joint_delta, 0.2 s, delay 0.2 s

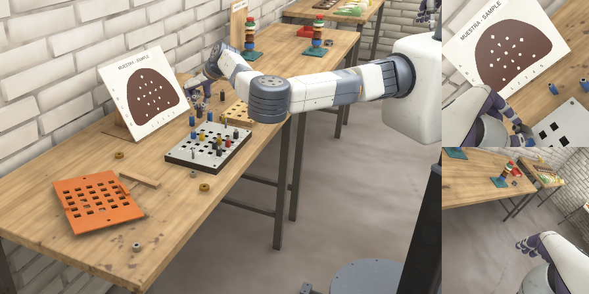R joints 118 74 -73 128 -94 113 -106, 398 -340 328, 0 0 -100, 88 -48 0, 96, tips 15 -12 123, 21 106 124, 4 106 125, -13 107 122, -28 104 102. L joints 64 94 -62 106 64 -66 51, 483 562 130, 0 1 -100, -84 -54 -1, 3, tips 15 -33 124, 16 -57 126, 7 -45 62, -10 -43 56, -22 -42 51. Torso joints 655. Base. Camera -732 1107 726, 77 -40 -49, -46 -89 0

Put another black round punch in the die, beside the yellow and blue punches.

R500499499499499500500500 L495598404530500602532497t501489497i501511496m500500500r500499500l501501500 B500500500
